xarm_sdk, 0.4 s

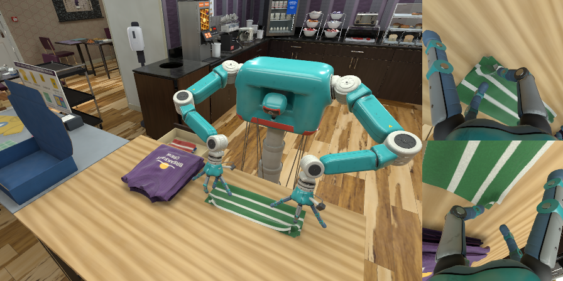R 515 -125 870, 32 1 -95, 95 -5 32, 42, tips 0 -28 123, 96 0 108, 0 28 123, -95 0 110. L 486 239 872, 33 1 -94, 94 3 33, 26, tips 0 20 123, 94 0 110, 0 -20 123, -96 0 109. Base. Camera 1112 254 1590, -71 -44 -55, -51 86 -2
right.set_servo_cartesian([514.7, -124.9, 869.5, 161.2, -1.6, 87.7])
right.set_gripper_position(284)
right.move_thumb(0.0, -27.9, 123.3)
right.move_index(96.3, 0.0, 108.4)
right.move_middle(0.0, 27.6, 123.1)
right.move_ring(-95.1, 0.0, 109.6)
left.set_servo_cartesian([486.0, 238.9, 871.6, 160.6, 0.2, 91.5])
left.set_gripper_position(178)
left.move_thumb(0.0, 19.6, 123.0)
left.move_index(94.5, 0.0, 110.1)
left.move_middle(0.0, -20.2, 122.8)
left.move_ring(-96.2, 0.0, 108.5)
base.move(0.0, 0.0, 0.0)

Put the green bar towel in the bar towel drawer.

right.set_servo_cartesian([510.0, -103.0, 892.0, 165.9, -3.6, 74.0])
right.set_gripper_position(291)
right.move_thumb(0.0, -28.1, 123.3)
right.move_index(96.2, 0.0, 109.2)
right.move_middle(0.0, 28.1, 123.1)
right.move_ring(-96.7, 0.0, 108.5)
left.set_servo_cartesian([480.2, 251.0, 906.2, 164.5, 0.8, 93.4])
left.set_gripper_position(179)
left.move_index(96.8, 0.0, 107.8)
left.move_middle(0.0, -20.3, 122.5)
left.move_ring(-96.5, 0.0, 108.3)
base.move(-0.1, 0.0, 0.0)
